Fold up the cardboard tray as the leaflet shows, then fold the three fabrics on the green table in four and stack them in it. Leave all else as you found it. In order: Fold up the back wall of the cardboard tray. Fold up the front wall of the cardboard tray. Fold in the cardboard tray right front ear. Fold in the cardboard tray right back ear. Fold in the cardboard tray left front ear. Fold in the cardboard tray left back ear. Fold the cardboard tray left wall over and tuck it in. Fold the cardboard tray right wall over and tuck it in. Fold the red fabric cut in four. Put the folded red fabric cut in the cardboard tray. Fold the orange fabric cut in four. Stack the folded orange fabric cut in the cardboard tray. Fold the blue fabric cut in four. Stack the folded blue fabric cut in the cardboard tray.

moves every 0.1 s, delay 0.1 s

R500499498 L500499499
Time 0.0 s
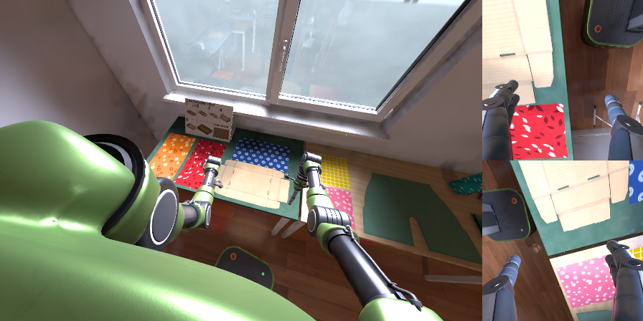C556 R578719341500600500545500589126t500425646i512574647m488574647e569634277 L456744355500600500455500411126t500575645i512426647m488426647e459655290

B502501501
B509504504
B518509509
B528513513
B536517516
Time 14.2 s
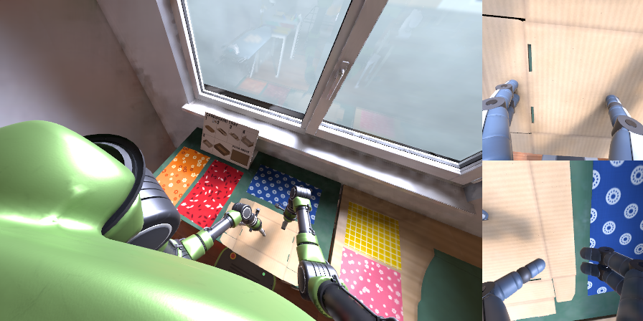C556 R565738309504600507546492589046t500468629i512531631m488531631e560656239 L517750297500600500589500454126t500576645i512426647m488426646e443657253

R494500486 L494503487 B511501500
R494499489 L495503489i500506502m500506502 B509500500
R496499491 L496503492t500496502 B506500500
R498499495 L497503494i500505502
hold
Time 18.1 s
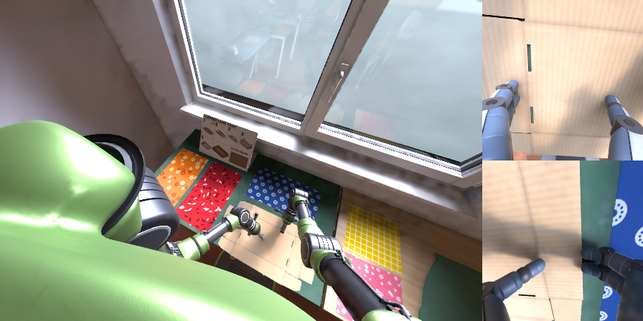C556 R564753305494599488545513588047t500468629i512532631m488532631e564648259 L516750293500600500589500454126t500575646i512426647m488426646e441656252

hold
Rm500498500 Lt500499500
Ri500498500 Lm500500501
Rm500497500
R499501497
Ri500497500
R498501496
R498501495
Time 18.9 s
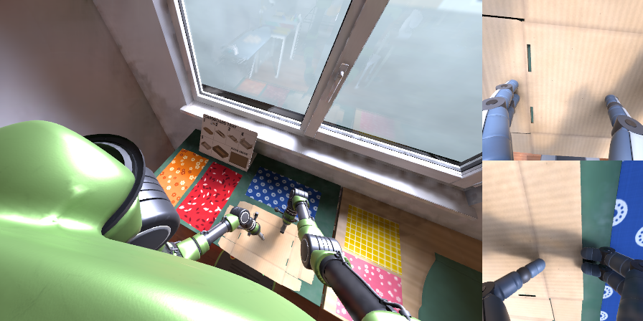C556 R564753305494599488545513588047t500468629i512532631m488532631e564648259 L516750293500600500589500454126t500575645i512426647m488426647e441656251

Rm500496500
R498500495
R498499495i500496499 Li500502500
R498498495m500495499 Lt500500501
R498497496
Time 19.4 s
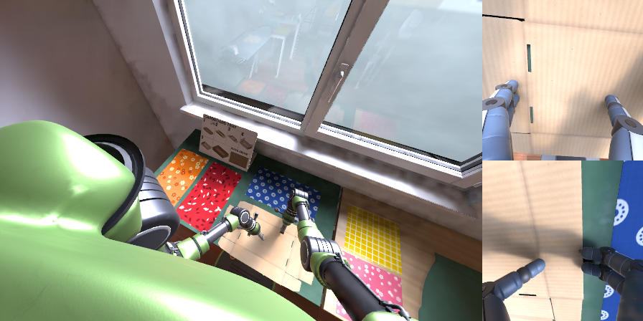C556 R564753304494599488545513588048t500468629i512532631m488532631e563649257 L516750293500600500589500454126t500575646i512426646m488426647e441656251

R498495497i500495499
R498494497 Lt500499500
R498493497m500494498
R498494496
R500495499i500499500m500499500
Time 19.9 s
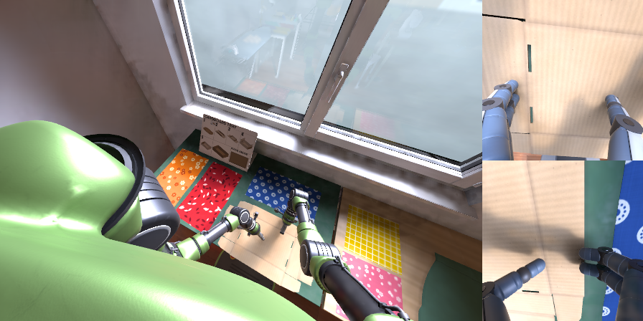C556 R564750303494599488545514588043t500468629i512528630m488527630e563651254 L516750293500600500589500454126t500576645i512426646m488426647e441656252

Ri500502500m500503501
Ri500503500 Li500502501
hold
hold
Rm500501500
Lm500501500
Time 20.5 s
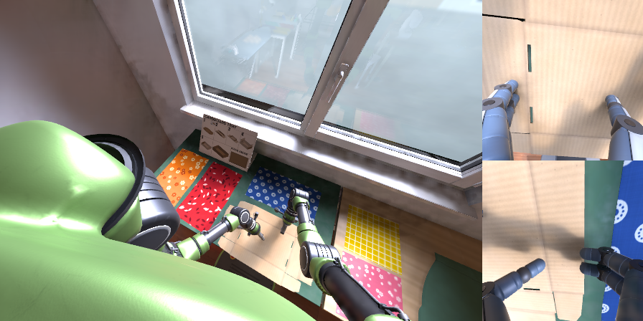C556 R564750303494599488545514588046t500468629i512531630m488531631e563651254 L516750293500600500589500454126t500576645i512426646m488426646e441656252

Li500502501
R500500500 Li500502502
hold
Lt500498501
R500500500 Lm500502501
hold
Lt500498500
hold
R498501504499500501500 L499505500i500502500
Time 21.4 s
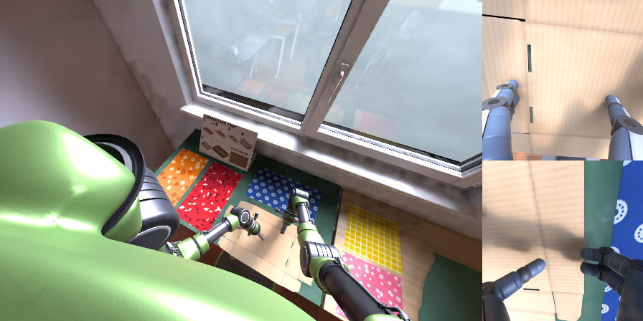C556 R564750303494599488545514588046t500468629i512531630m488531631e563651254 L516750293500600501589500454126t500575645i512426647m488426646e441656252

R495502511497500502500 L499506500t500498501
R494504515
R495505512 L499507500
R497507506499500500500 Li500503501
R498508502
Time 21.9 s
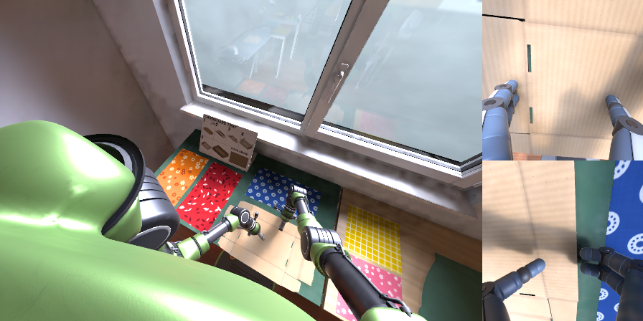C556 R562752307492599485545517588046t500468629i512531630m488531631e564644266 L516750293500600500589500454126t500576645i512425646m488425646e441656252

R498506500
R498503498 Lm500503502
R498502496 Lt500498502
R498501495i500501501
R497501494 L499507500
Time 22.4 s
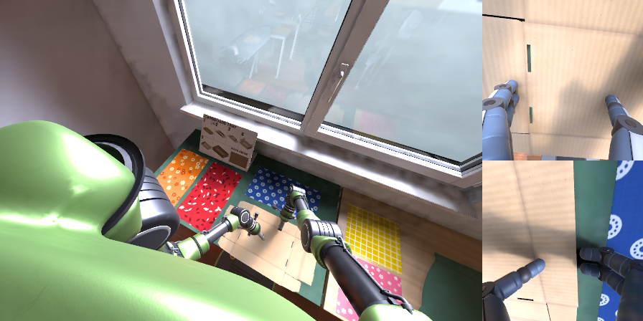C556 R562753307493599485545516588046t500468629i512531630m488531630e564642269 L516750294500600500589500454126t500575646i512426646m488425647e441656252

R497501493 Lt500497501i500504502
R497501493
R498501493m500501501
R498502494i500500501
R498502493m500500501 Lm500504501
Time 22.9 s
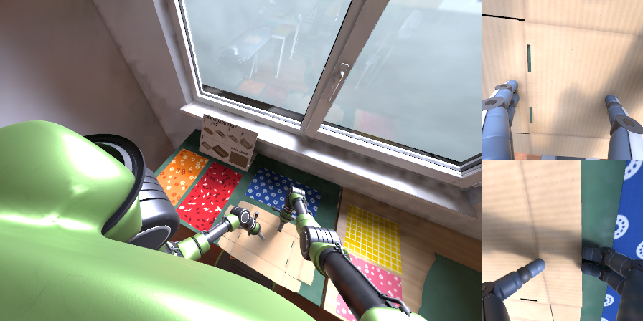C556 R561753306493599486545516588047t500468629i512532630m488532630e563645265 L516750294500600500589500454126t500575646i512425646m488425647e441656252

R498502493i500499501m500499501
Ri500498501
R498502494m500498501
Ri500497501 Lt500497501
Ri500496501m500497501
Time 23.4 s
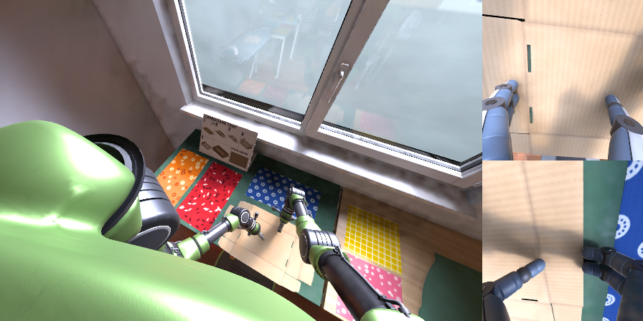C556 R560753306493599486545516588048t500468629i512533631m488533631e563646263 L516750294500600500589500454126t500575645i512425646m488425646e441656252

Rm500496501 Li500505502m500504502
R499502495 Lm500505502
R503502498i500495500m500496500 L499506500
R507501501500500500500m500495500 L499505500
R509499500i500495500 L499504500
R509497498 L499504499
R508496496i500499500m500500499 L498503497
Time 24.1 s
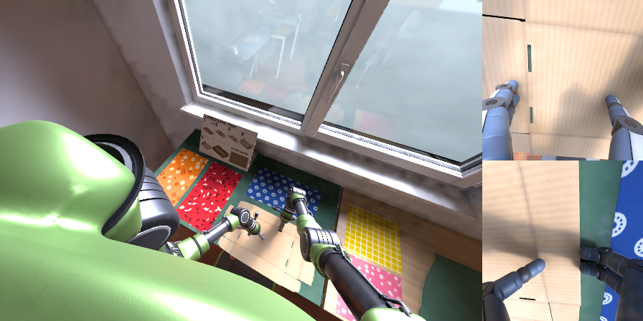C556 R563753306493599486545515588044t500468629i512529631m488529631e564646263 L516750293500600500589500454126t500575645i512426647m488426647e441656252

R507495496i500502500m500502500 L496503494
L495503491
Ri500503499m500502500 L494504489i500504501
L493504488
L493503489
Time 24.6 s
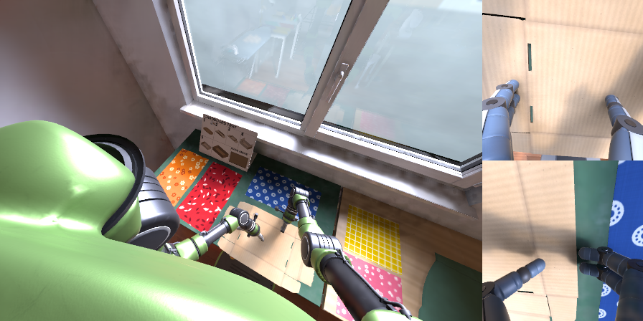C556 R564752305493599486545516588045t500468629i512530631m488530631e564647260 L515750291500600501589500454126t500575645i512427647m488427647e438656250

L494503491
Lm500503501
Li500502501
L498504497i500501500
hold
Lm500502500
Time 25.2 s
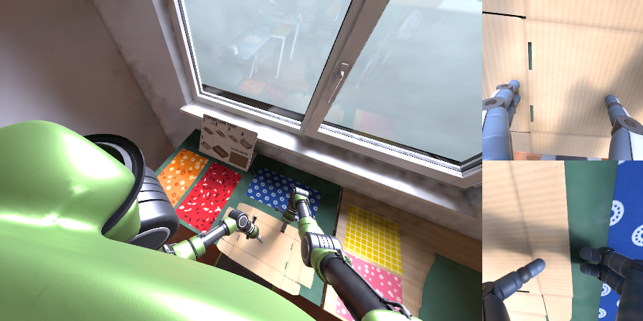C556 R564752305493599486545516588046t500468629i512531630m488531631e564647260 L514750289500600501589500454126t500575645i512427647m488427647e437655249

Rt500508507 Li500501501m500502501
Li500500501m500502501
Rt500508507
Rt500512503 Lm500502501
Rt500516499
Rt500518496 Lt500498501
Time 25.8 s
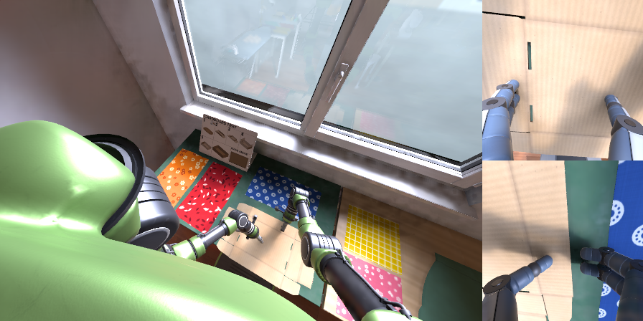C556 R564752305493599486545516588029t500485637i512531630m488531631e564647260 L514750289500600501589500454126t500574646i512427647m488426647e437655250

Rt500519494 Lm500502501
Rt500518494
Rt500517493 Li500500499
Rt500516492 Lt500499501
Rt500516491
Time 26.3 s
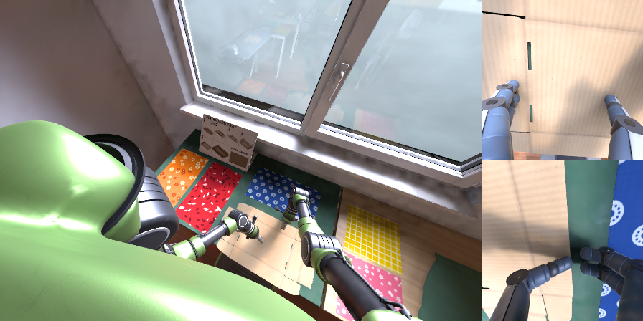C556 R564752305493599486545516588005t500509628i512531630m488531631e564647260 L514750289500600501589500454126t500575646i512427647m488426647e437655250

Rt500515490 Li500499500
Rt500514490
Lt500499500m500501500
R500499499 L498503497
R500497499501500500500 L497498496
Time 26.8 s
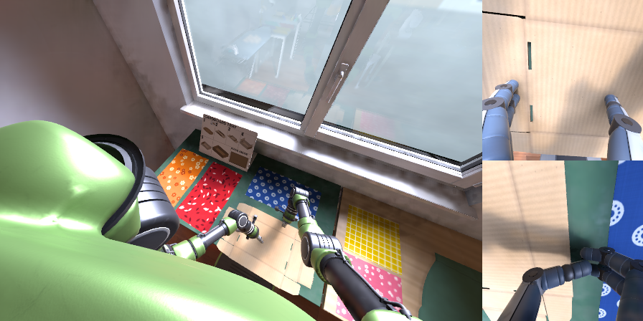C556 R564752305493599486545516588000t500526616i512532630m488531631e564647260 L514750289500600501589500454126t500575646i512426647m488426647e437655249

R500494498502500499500 L497492495t500499500
R499492498 L496487492
R499491497502500498500 L496485488501500501500
R499493498502500499500 L492487480501500502500t500501499m500499500
L490490473502500503500
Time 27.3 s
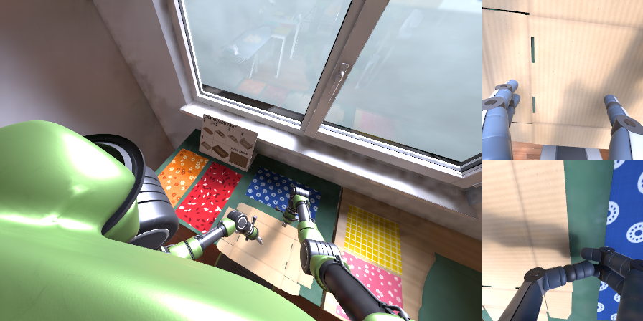C556 R564749304494599488546513588000t500527616i512532630m488531631e563651254 L512746286499600501589501454126t500574646i512426646m488427647e432654248

L487493466502500504500t500501500
L486495461502500505500t500501500
L484497458502500505500
L484497457503500505500
L485498459503500504500
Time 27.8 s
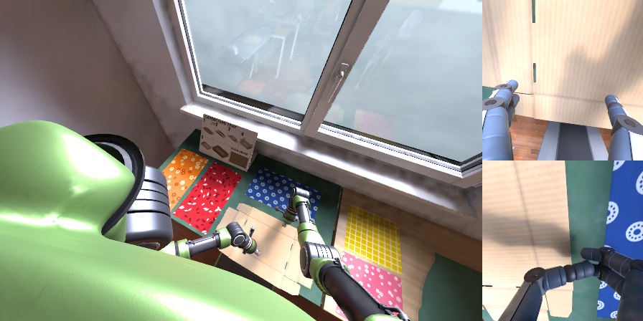C556 R564749304494599489546512588000t500527616i512532630m488531631e563651253 L506743270492600505589509455126t500575645i512426646m488426647e419650255

L486499462502500504500
L489501469501500503500
L491503475
L494506481
L496507486
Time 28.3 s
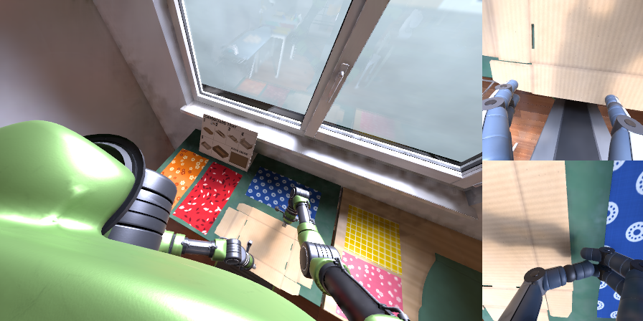C556 R564749304494599489546512588000t500527616i512532630m488531631e563651253 L501744258488599507588514455126t500575645i512426646m488426647e415649270

L498506491
hold
hold
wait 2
Rt500487515
Rt500479521
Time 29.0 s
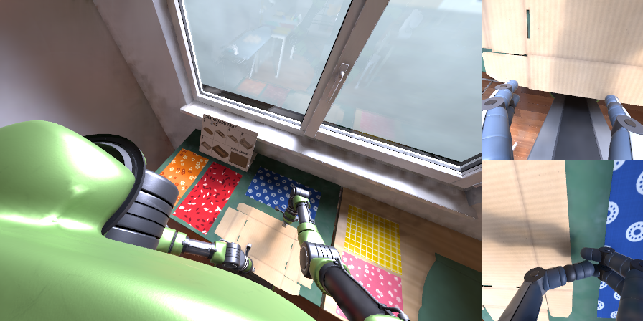C556 R564749304494599489546512588000t500527616i512532630m488531631e563651253 L501746256488599507588514455126t500575645i512426646m488426647e416649273

Rt500478520
Rt500475517
Rt500472514
Rt500471512
Rt500469508
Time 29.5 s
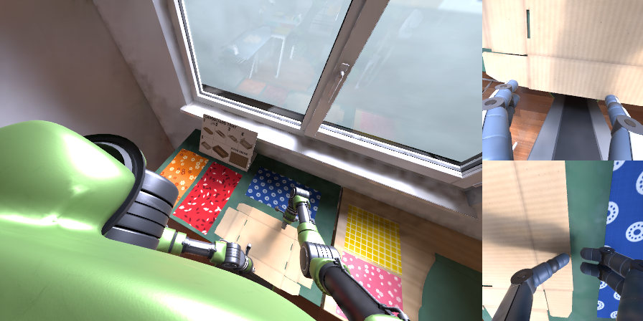C556 R564749304494599489546512588023t500492644i512531630m488531631e563651253 L501746256488599507588514455126t500575645i512426646m488426647e416649272

Rt500468505
Rt500467501
Rt500467498
Rt500467494
Rt500468490
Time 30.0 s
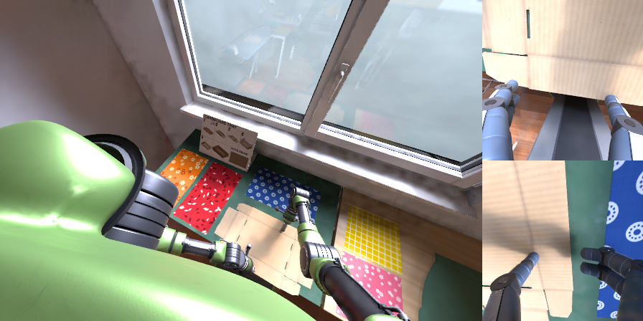C556 R564749304494599489546512588070t500444650i512531630m488531631e563651253 L501746256488599507588514455126t500575645i512426646m488426647e416649272

Rt500469486
Rt500474486
Rt500481489 L500501499
Rt500487491 L500504499
Rt500491492 L500505499
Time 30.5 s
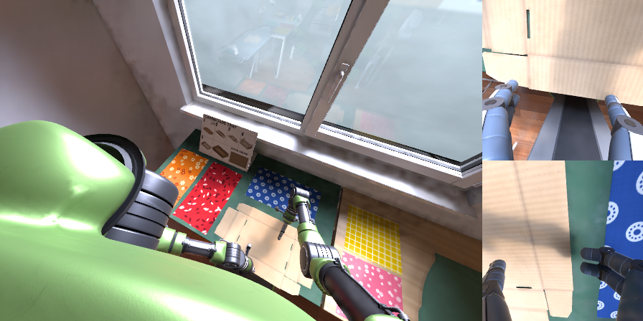C556 R564749304494599489546512588111t500403633i512531630m488531631e563651253 L501746256488599507588514455126t500575645i512426646m488426647e416649272

L500505499
hold
L500503499
Rt500499500
L500503499
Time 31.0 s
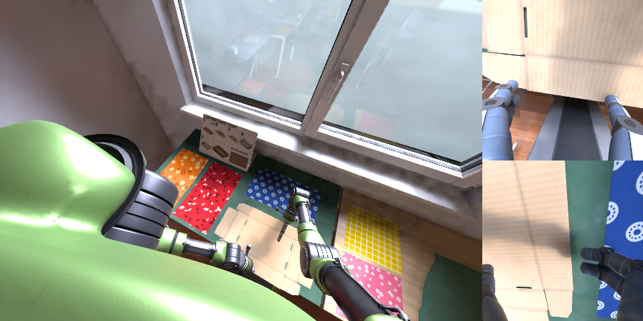C556 R564749304494599489546512588118t500397626i512531630m488531631e563651253 L501748256488599507588514455126t500575645i512426646m488426647e417649272

hold
hold
L499502499
hold
hold
hold
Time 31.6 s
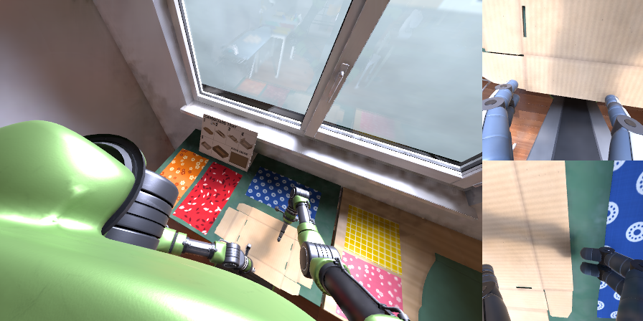C556 R564749304494599489546512588118t500396626i512531630m488531631e563651253 L501748256489599506588512455126t500575645i512426646m488426647e417649272

L500503499
hold
L500504499
L499504500
L499505500
hold
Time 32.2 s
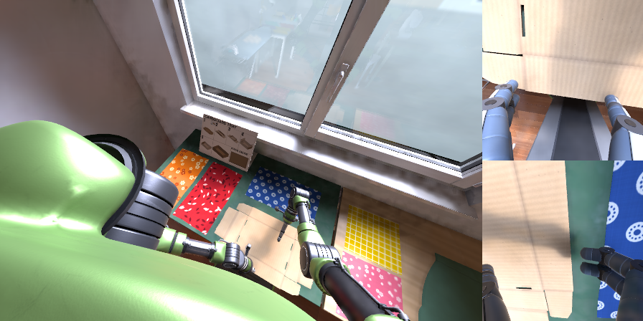C556 R565749304494599489546512588118t500396626i512531630m488531631e563651253 L501748256490599506588512455126t500575645i512426646m488426647e417649272

hold
hold
hold
R500502499
R500504498499500501500
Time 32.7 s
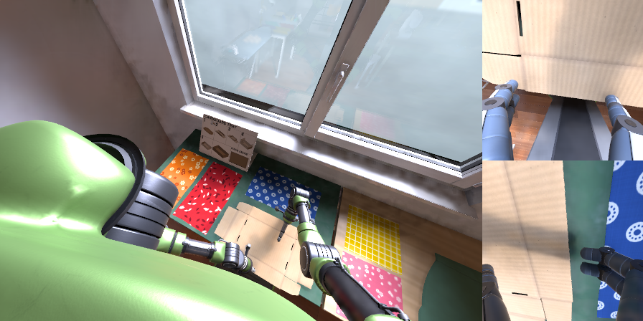C556 R565749304494599489546512588118t500396626i512531630m488531631e563651253 L501748256490599506588511455126t500575645i512426646m488426647e417649272

R500506497 L500504500
R500506497498500501500
R499506497
R499505497498500501500
R498504495
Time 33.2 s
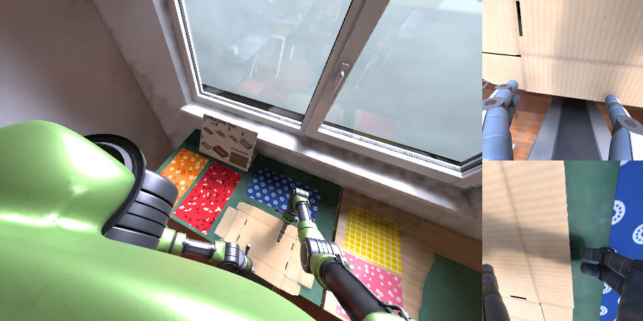C556 R564751304493599487545515588118t500396626i512531630m488531631e564649257 L501748256491599506588511455126t500575645i512426646m488426647e417649272

R497501493 Lt500499501
R496500490
R496500489
R496500490
R496500490
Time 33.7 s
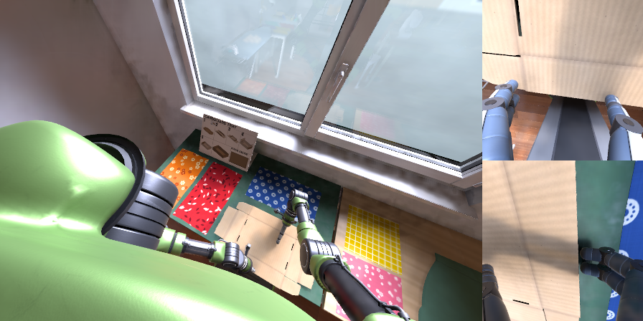C556 R563752301493599486545516588118t500396626i512531630m488531631e563651254 L501748256491599506588511454126t500575646i512426646m488426647e417649272

R495499490 L500504500
R495500490
R497499493
hold
hold
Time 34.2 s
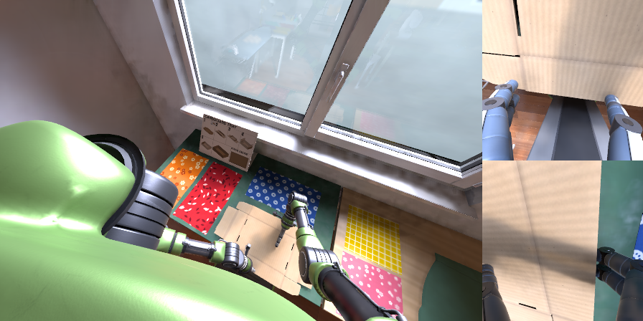C556 R561752297493599486545516588118t500396626i512531630m488531631e562653249 L501748256491599506588511455126t500575646i512426646m488426647e417649272

R500500499
Lt500499500
hold
L500503500t500500499
L500499500
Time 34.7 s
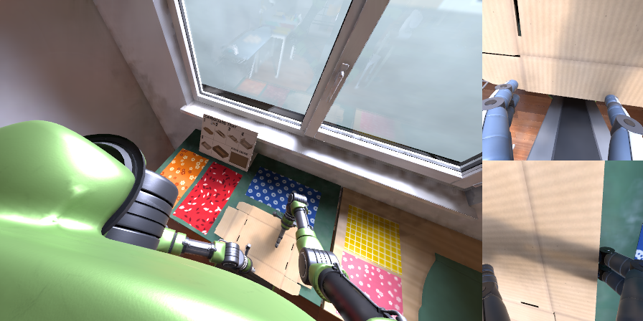C556 R561752297493599486545516588118t500396626i512531630m488531631e562653249 L501748256491599506588511454126t500575645i512426646m488426647e417649272

L500495501
L501491502
L502487506t500499501
L504485511
L507485518500500499500
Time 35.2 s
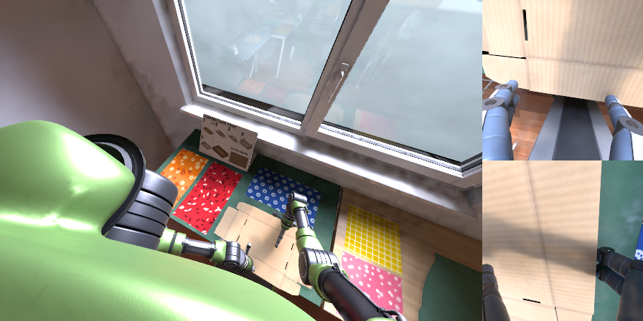C556 R561752297493599486545516588118t500396626i512531630m488531631e562653249 L501745258488599507588513455126t500575645i512426646m488426647e415649270

L510488525499500498500
L513491531498500496500
L514495535498500496500
L515497538498500495500t500501500
L515499539498500495500
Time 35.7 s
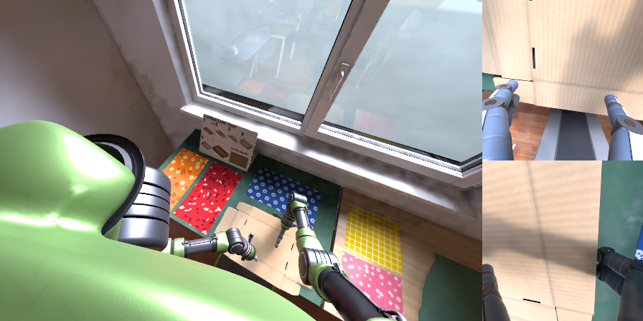C556 R561752297493599486545516588118t500396626i512531630m488531631e562653249 L506741271493600504589508455126t500575646i512426646m488426647e419650254

L516500539498500495500
L515502538498500495500
L515505535499500496500
L512508529
L510511522500500499500
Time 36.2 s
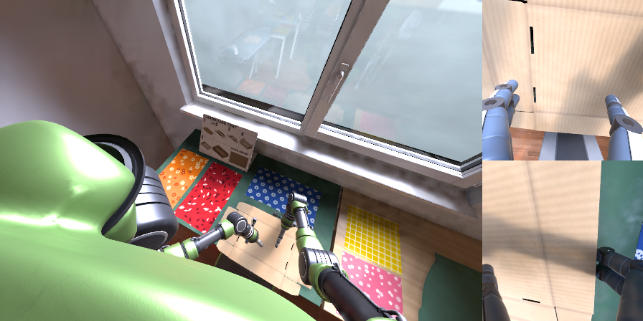C556 R561752297493599486545516588118t500396626i512531630m488531631e562653249 L513743286499600501589501454126t500576646i512426646m488426647e432654248

L507512514
L504512508
R499499498 L501511503
L500510501
R499499497 L500510500
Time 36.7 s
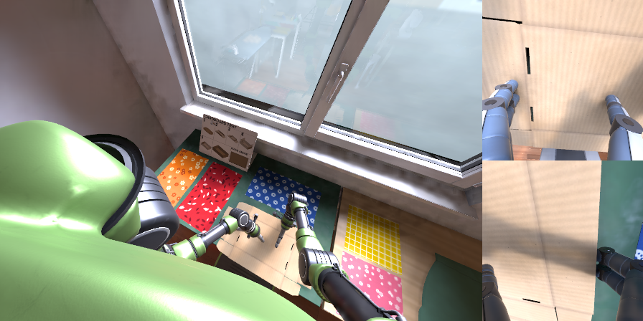C556 R561752297493599486545516588118t500396626i512532630m488531631e561653249 L515748290500600500589500454126t500576646i512426646m488426647e437655250

R499499497 L500511499t500499500
R499499497i500499500 L500511499
L499510499
hold
Li500502501
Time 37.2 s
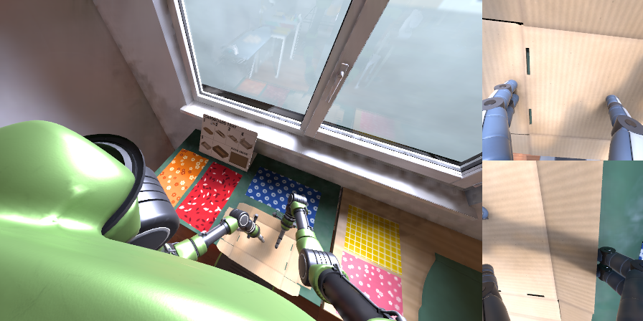C556 R560752296492599485545517588120t500396626i512533631m488532631e561653249 L515750290500600500589500454126t500576645i512425646m488425646e438656251

Lt500498501
Lm500502501
Lt500497501i500502501
L499506499
L499507499i500503501
R499497499 L499508499
R499495499503499498500 L498509499m500503501
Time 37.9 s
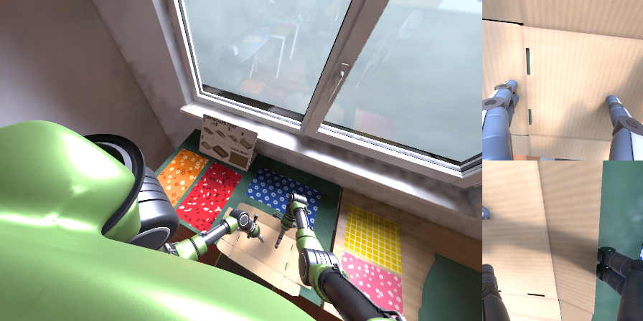C556 R560752296492599485545517588120t500396626i512533631m488532632e561653249 L515750291500600500589500454126t500576645i512425646m488425646e439656251

R498493498505499498500 L498510499t500497502
R498491497506500497500 Li500504502m500504501
R498490496505500497500 Lt500496502
R497490495505500497500 Li500505502
R497487495505500497500 Lm500505502
